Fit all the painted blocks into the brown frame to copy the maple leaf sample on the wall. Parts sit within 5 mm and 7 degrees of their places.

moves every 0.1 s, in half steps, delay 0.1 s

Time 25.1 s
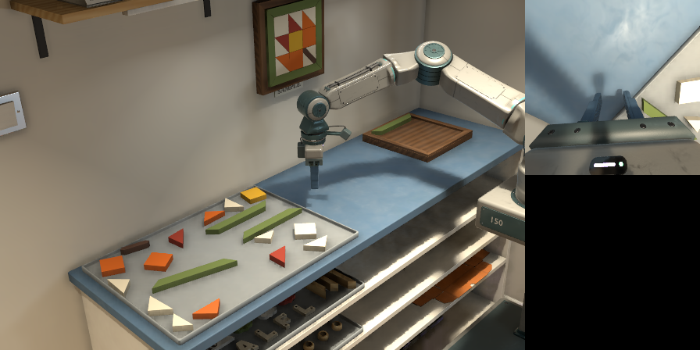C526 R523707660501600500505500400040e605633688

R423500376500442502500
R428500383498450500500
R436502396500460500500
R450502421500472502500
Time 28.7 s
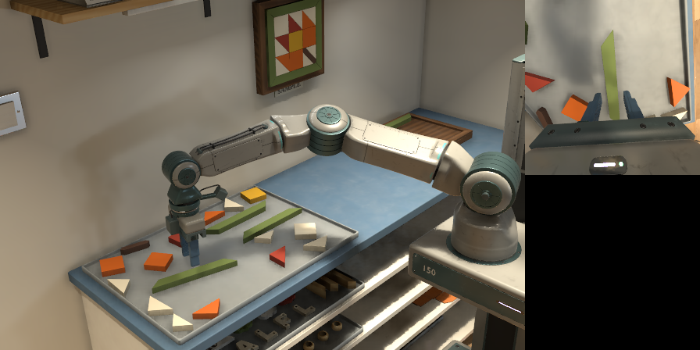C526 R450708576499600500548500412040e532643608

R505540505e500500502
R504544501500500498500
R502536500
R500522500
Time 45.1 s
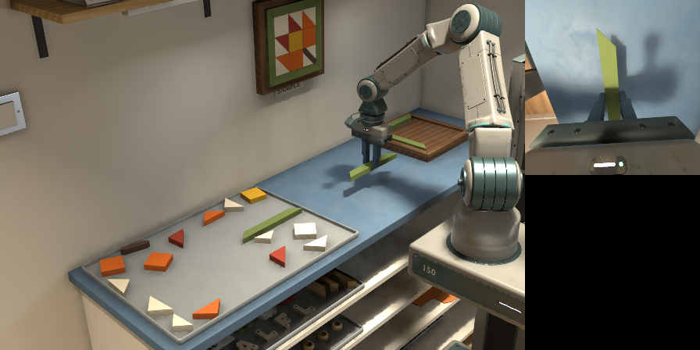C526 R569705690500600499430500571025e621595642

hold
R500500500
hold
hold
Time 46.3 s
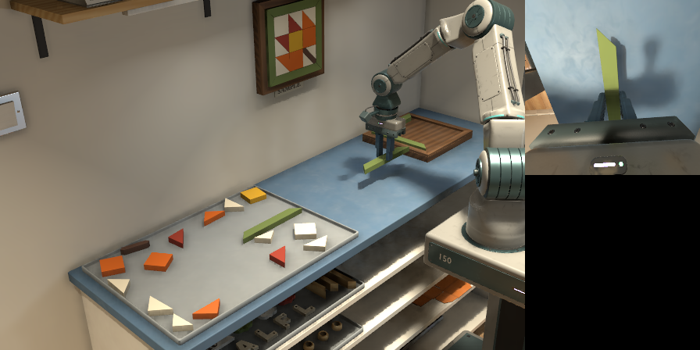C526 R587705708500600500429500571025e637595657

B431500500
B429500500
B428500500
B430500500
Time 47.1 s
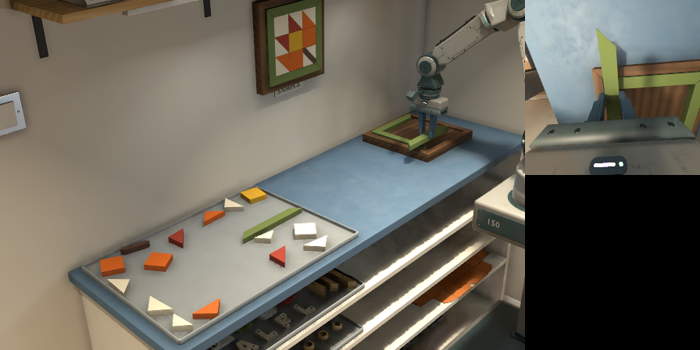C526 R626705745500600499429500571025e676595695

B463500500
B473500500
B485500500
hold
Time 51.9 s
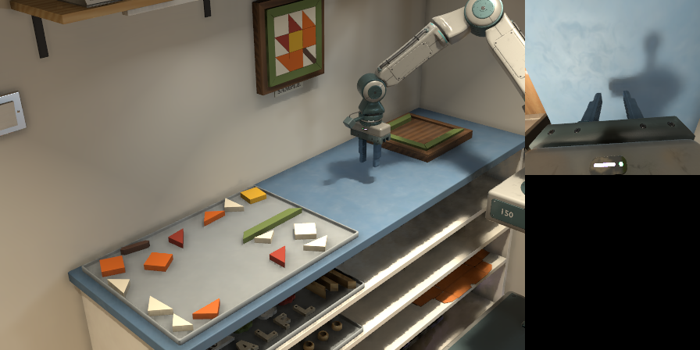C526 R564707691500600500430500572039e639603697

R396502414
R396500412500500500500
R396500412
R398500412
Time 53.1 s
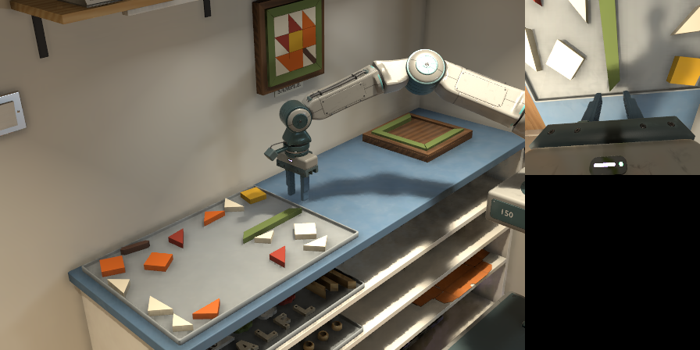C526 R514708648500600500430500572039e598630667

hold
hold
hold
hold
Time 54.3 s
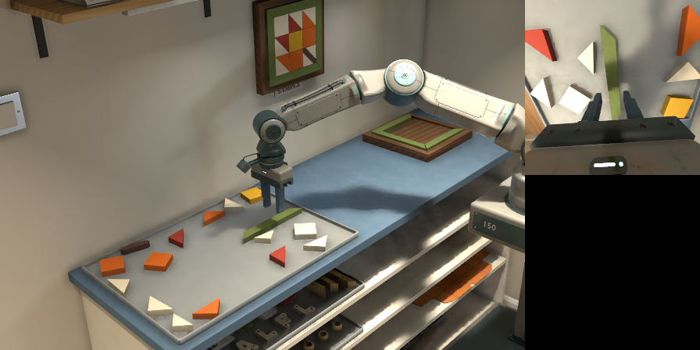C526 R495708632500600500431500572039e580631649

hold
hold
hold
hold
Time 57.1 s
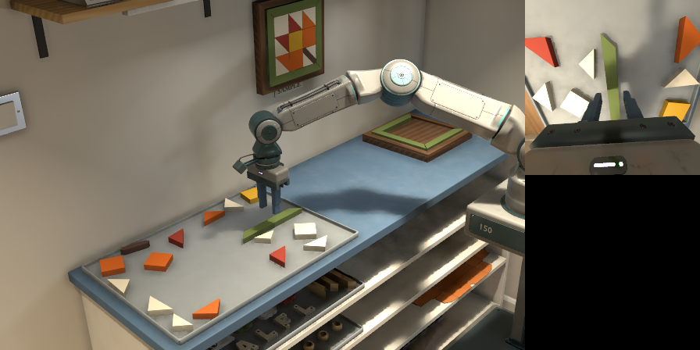C526 R495708632500600500430500571039e579630650

R500542502
R500544502
R500536498
R500522498
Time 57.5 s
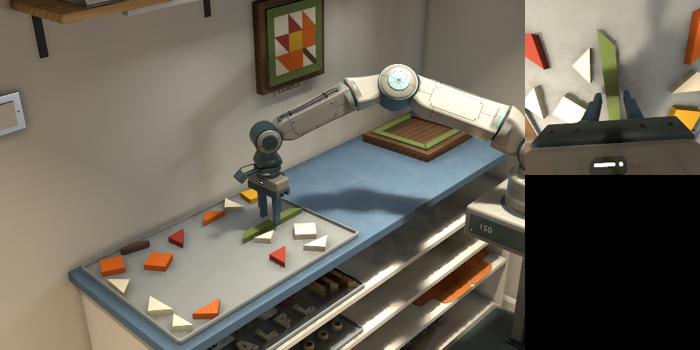C526 R495716632500600499430501571039e578634651

R500508500
hold
hold
hold
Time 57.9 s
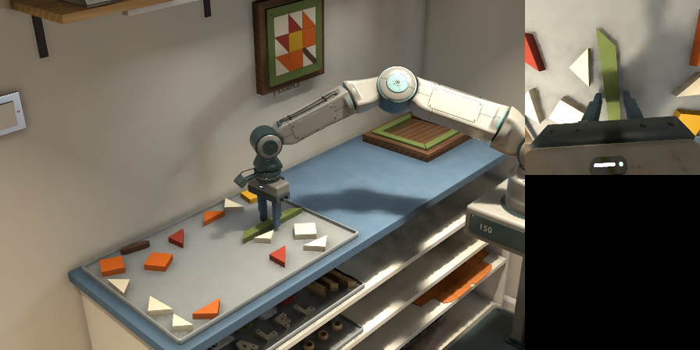C526 R495718632500600499430500571039e578635651

R500490500
R500480500
R500464500
R500454500
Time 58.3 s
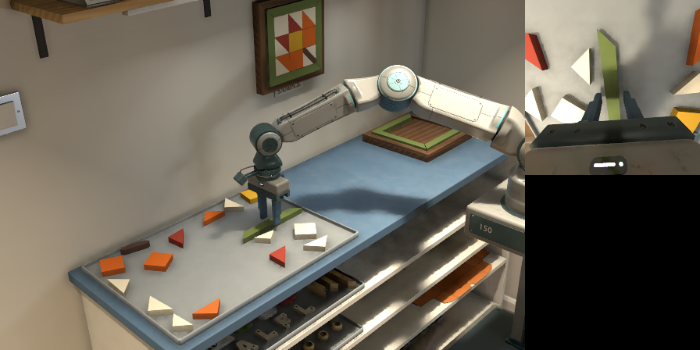C526 R495713632500600499430500571039e579633651

R500458500
R500472500
R500486500
hold
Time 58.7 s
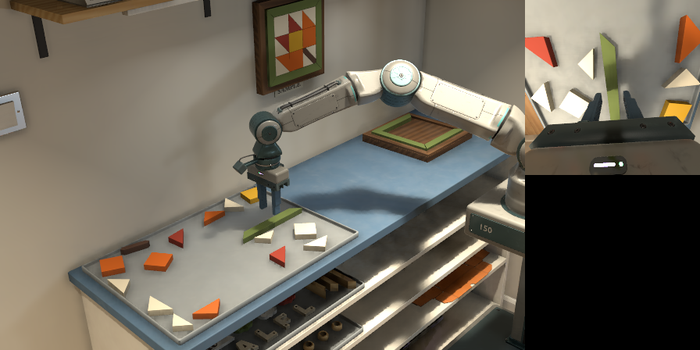C526 R495707632500600499430500571039e580630650

hold
hold
R500514498
R500528498
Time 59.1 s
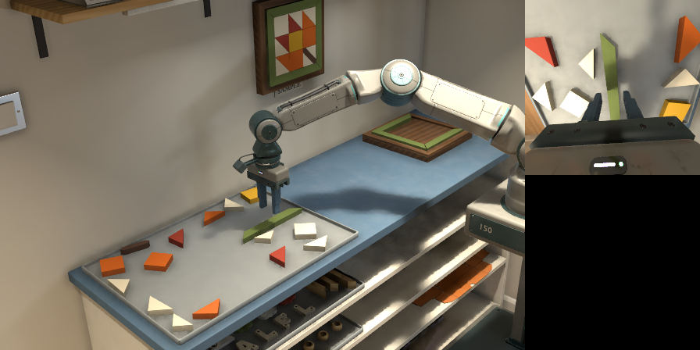C526 R495709632500600499430501571039e580631650

R500542498
R500542500
R502534500502500500500
R500522500
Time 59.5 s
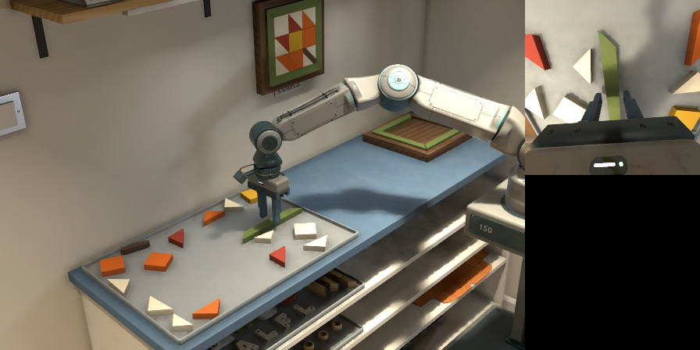C526 R495716632500600500430500571039e578634650

hold
hold
hold
hold
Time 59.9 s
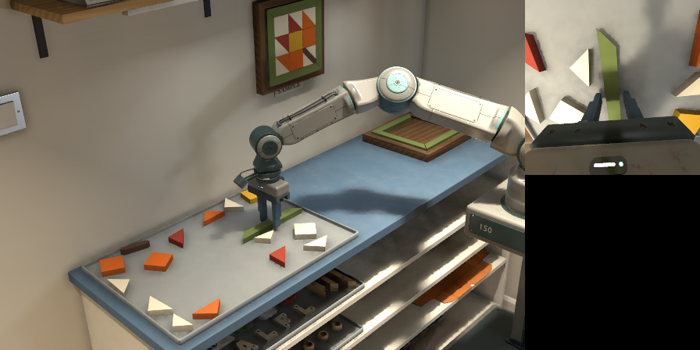C526 R495717632500600500430500571039e578635650

R500500500500500500482
hold
hold
hold
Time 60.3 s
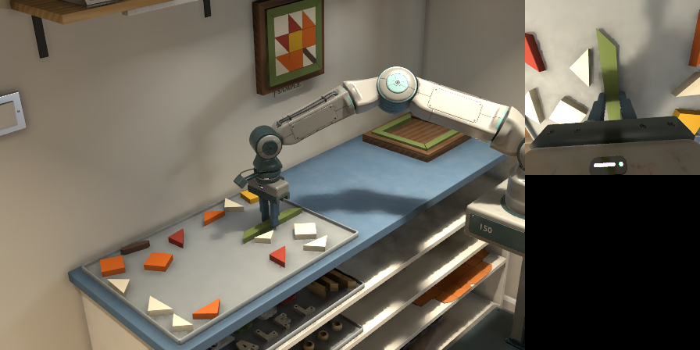C526 R495717632500600500430500571025e578635650

R502500500e501492496
R502500500500500500495e500486488
Re500486484
R500494500
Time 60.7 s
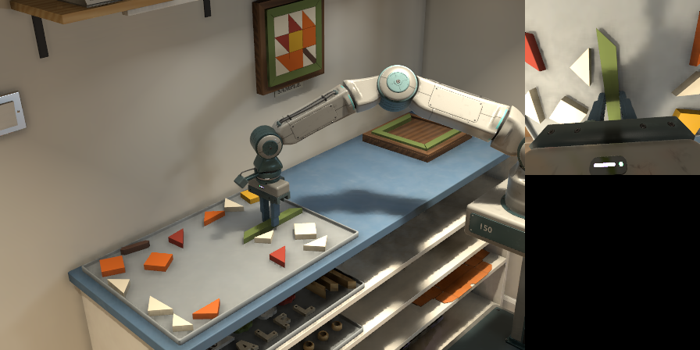C526 R495717632500600500430500571025e578633648

R500480500
R505460505
R520444523500496500500
R541442546500492500500
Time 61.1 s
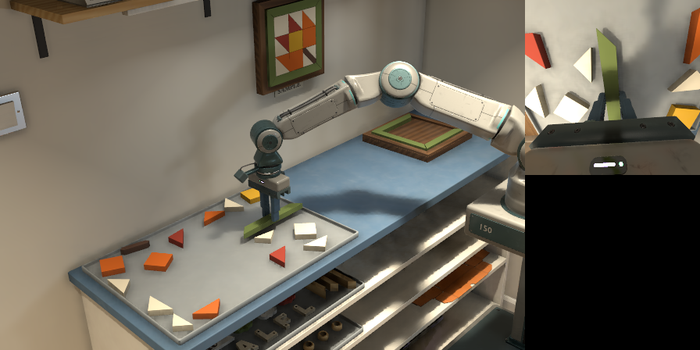C526 R498709635500600500429500570025e580628649

R570460576498484500500
R589480596498476500500
R601494606500468500500
R601498606500464498500
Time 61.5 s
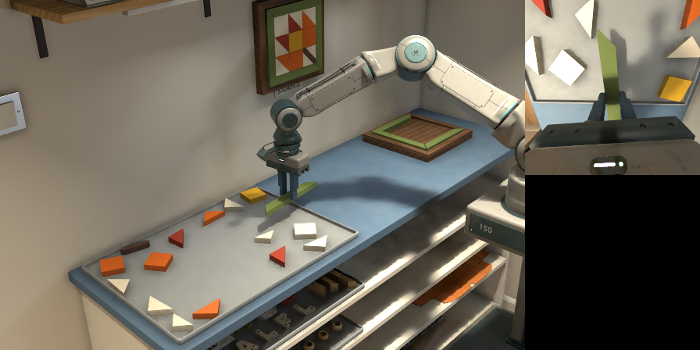C526 R513705652499600500419499559025e595615664

R601500604500462498500
R599500607498460498500
R599500607500458500500
R599500607500456500500
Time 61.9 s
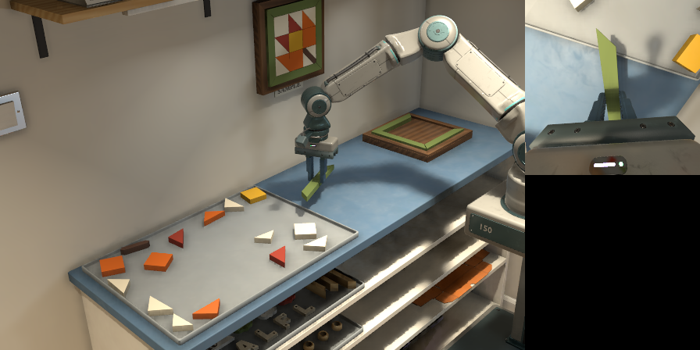C526 R536705676499600500405499530025e613609679

R599500605500454500500
R599500605500452498500
R599500605500452498500
R599500607500452500500
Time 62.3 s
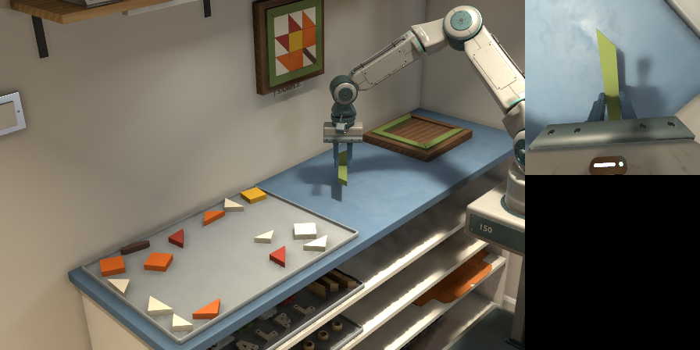C526 R556705698500600500400500497025e632607689

R599500607500452500500
R599500607500452500500
R597502605500454498500
R597502605500456500500
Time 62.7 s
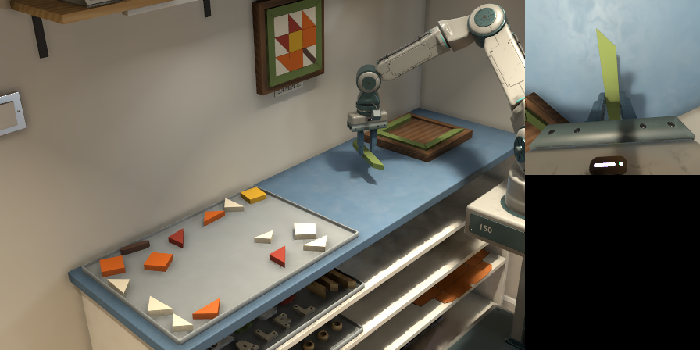C526 R576706720499600500407499464025e651610697

R599500605500458500500
R599500607500460500500
R599500607500464498500
R594502603500468500500e541506502
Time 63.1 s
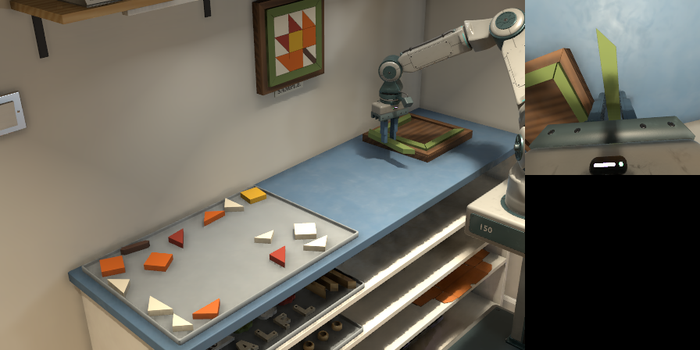C526 R596706741500600499420499441025e667615701

R586502590500474500500e513486492
R570498576502480500500e501484490
R551500555502486500500e502496498
R534500537502492500500e500498498
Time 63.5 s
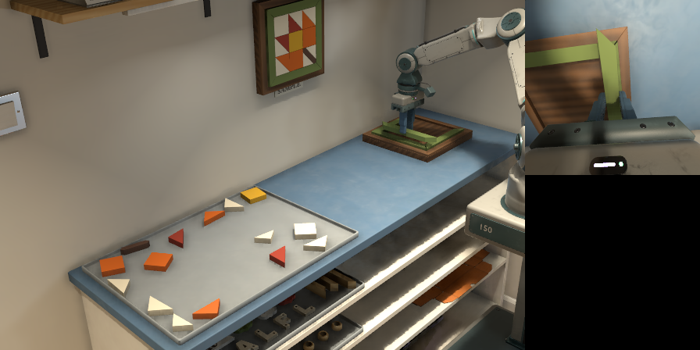C526 R609706755499600499428499431025e670614700

R517500518
hold
hold
hold
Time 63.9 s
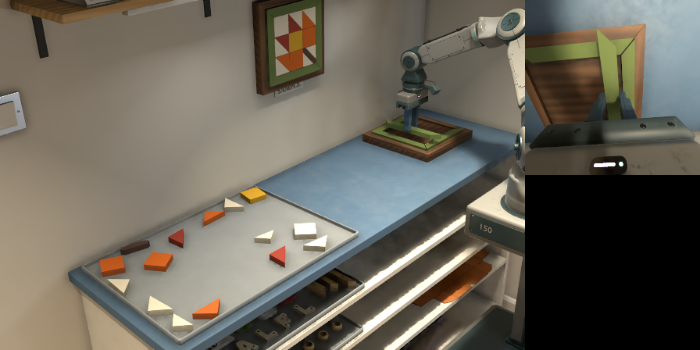C526 R611706757499600500429500430025e669614700

Re491494497
Re481486493
Re474480488
hold
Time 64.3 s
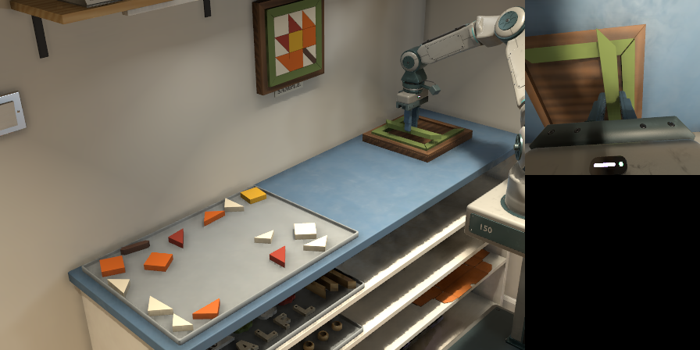C526 R611706757499600500428500430025e666611699

hold
hold
B499500500
B492500500
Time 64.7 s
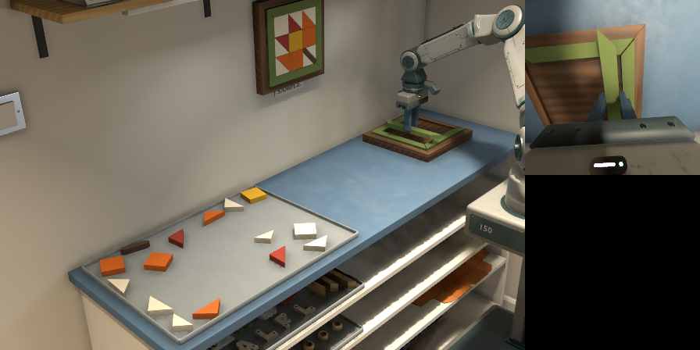C526 R611706757500600500429500430025e666611698

B478500500
B461500501
B448500501
B441500501
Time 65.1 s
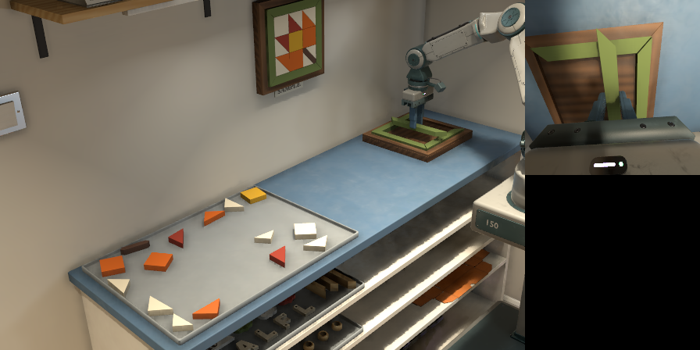C526 R620706766500600500429500430025e675611708

B440500501
B443500501
B451500501
B464500501
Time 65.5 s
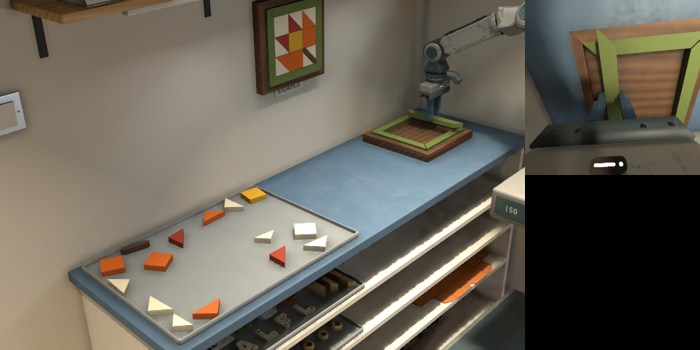C526 R637706782499600500429499430025e692611724

B481500501
hold
hold
hold
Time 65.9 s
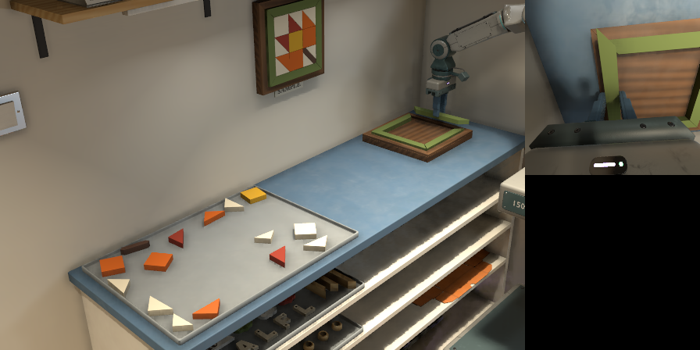C526 R640706785500600500429500430025e695611727

hold
hold
R498500500
R493508505e501514510
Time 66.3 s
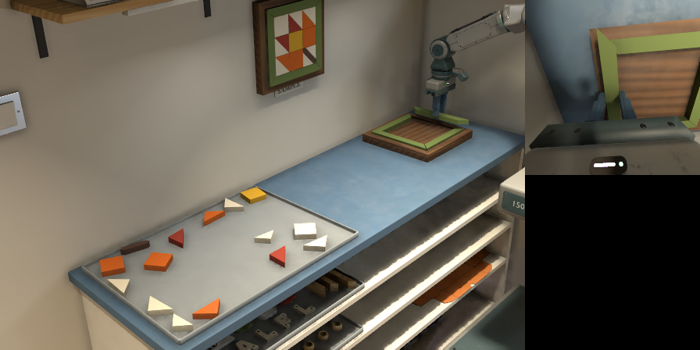C526 R640706785499600500429500430025e695611727

R487516510e503528518
R487518510e505530519
R489512506e504522514
R494504503e503512508
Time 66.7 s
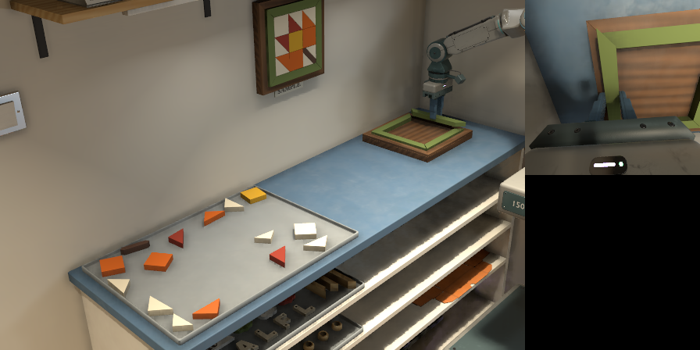C526 R637709787499600500429500430025e696616730

hold
R500500500500502500500
hold
hold
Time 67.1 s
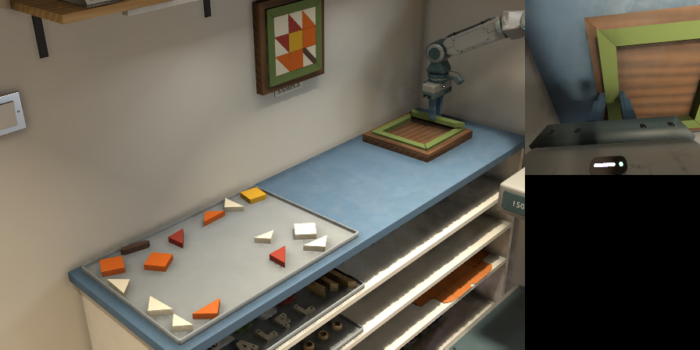C526 R637709787500600500428500430025e696617731

hold
hold
R500502500
R500504500502498500500e509508503
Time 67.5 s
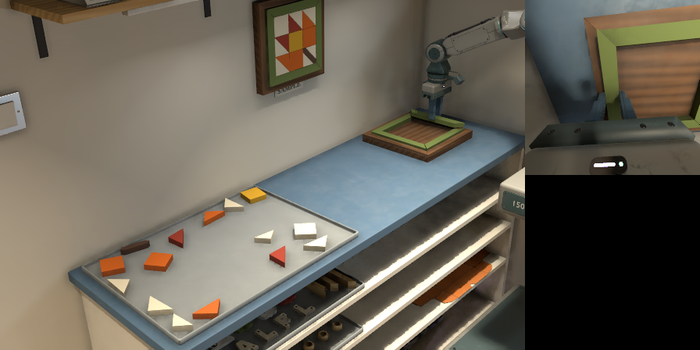C526 R637709787500600500428500430025e696617731

R500508500e511514506
R500514500e511518508
R500520500e510520511
R500522500e508520511
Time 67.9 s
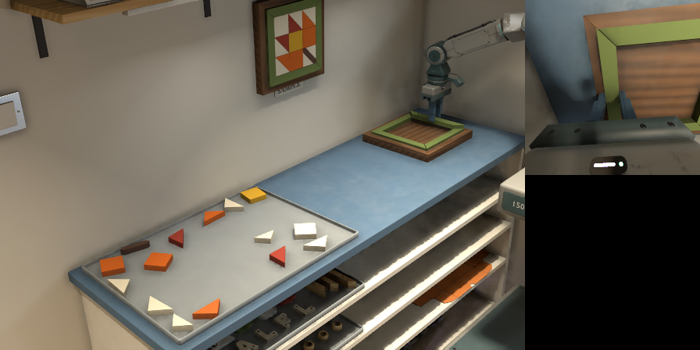C526 R637712787500600501429500430025e698620732

R500514500
R500506500
hold
hold
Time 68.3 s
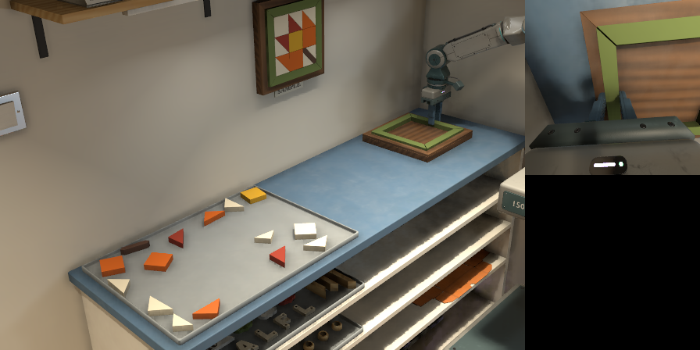C526 R637714787499600501429500430025e699621733

R500502500498500500526
hold
hold
hold
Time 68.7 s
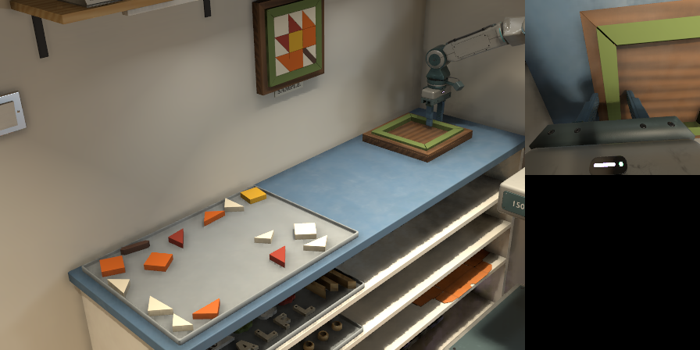C526 R637714787499600500429500430051e699622734

R500490500
R500476500
R484466490502498500500
R459464472502496500500
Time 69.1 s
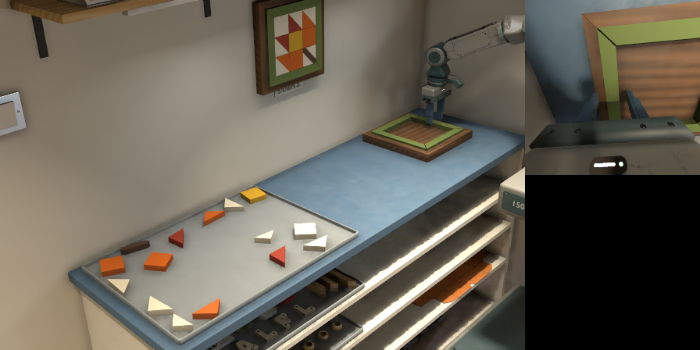C526 R635709786499600501429500429051e698620732

R428474450500486500500
R405486435498474500500
R396496429498460500500
R392500427500452500500
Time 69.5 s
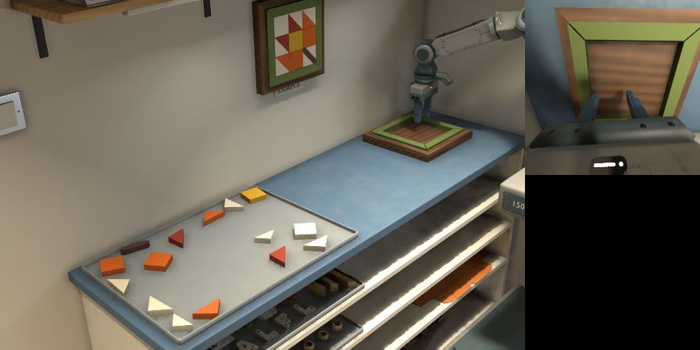C526 R616707773499600500446500416051e690618731

R392500425500446500500
R392500427500442500500
R392500427500440500500
R392500427500438500500
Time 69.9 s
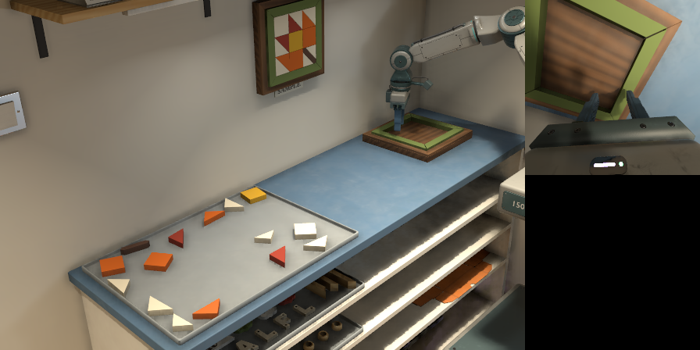C526 R594707758500600500484500401051e676621731

R392500425498438500500
R392500427500438500500
R392502427500442500500
R392502427500446500500
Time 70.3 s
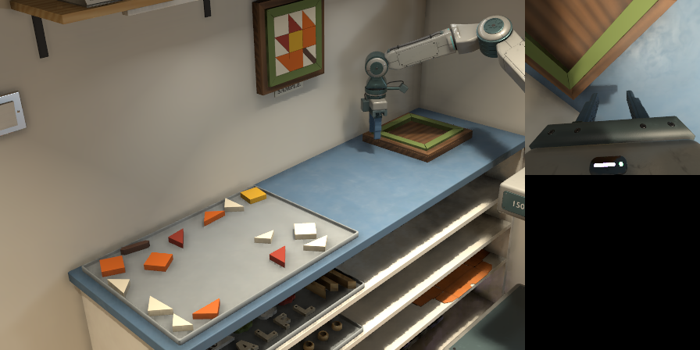C526 R572707743500600499526499403051e659627729

R399500430500454500500
R410500439500464500500
R428500452500474502500
R449502467500484502500
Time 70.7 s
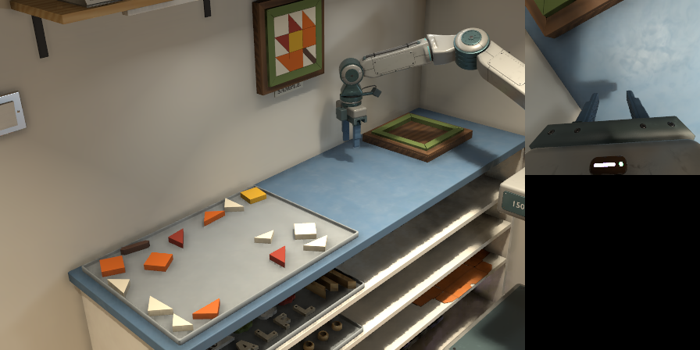C526 R556707732501600499547499412051e642633723

R471500480500492500500
R488500490500496500500
hold
hold
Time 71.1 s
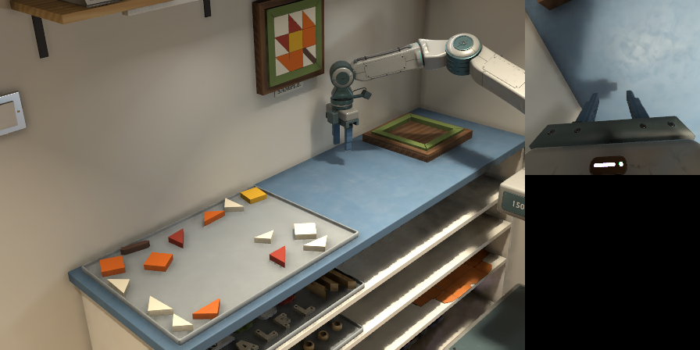C526 R553707729500600499551499414051e639635721

hold
B501500500
B506500500
B512500500
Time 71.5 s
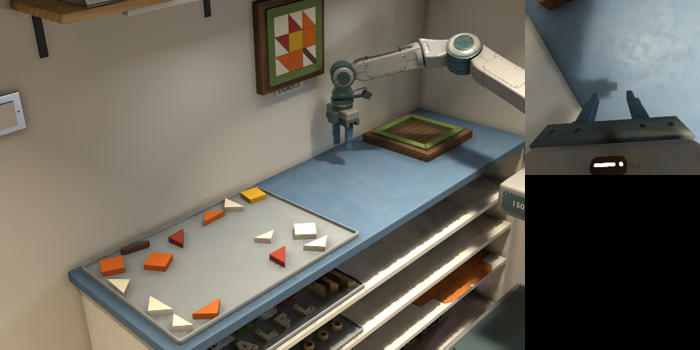C526 R552707729500600499551499414051e638635720

B519500500
B525500500
B532500500
B538500500
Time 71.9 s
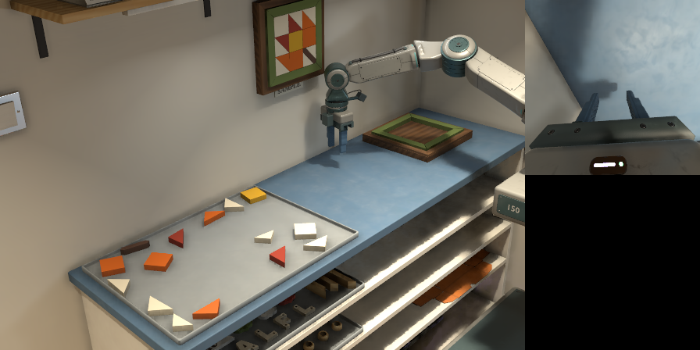C526 R544707721500600499551499414051e632635714

B543500500
B548500500
B554500500
B559500500
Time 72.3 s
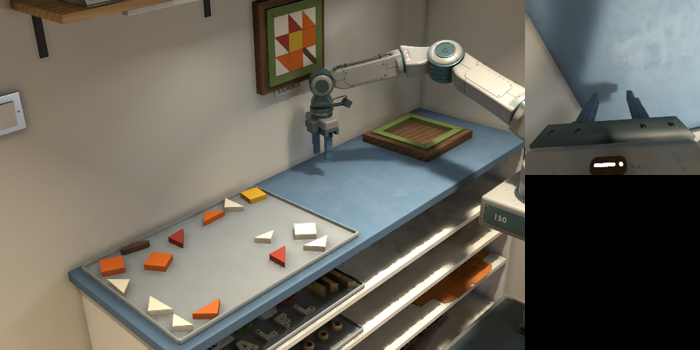C526 R529707707500600499551499414051e618635700

B563500500
B566500500
B570500499
B573500499
